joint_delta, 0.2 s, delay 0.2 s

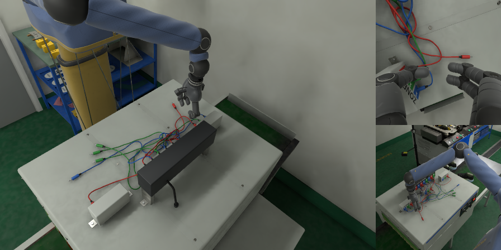R joints 107 15 -119 90 -67 25 6, 789 -2 73, -14 3 -99, -92 37 14, 36, tips 0 -30 159, 15 29 160, -15 28 160. Torso joints 932. Base. Camera 1302 -660 887, -41 54 -74, 73 68 9

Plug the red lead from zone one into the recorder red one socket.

R553471445578550464167500t500500500i500499500m500501500 B500500500
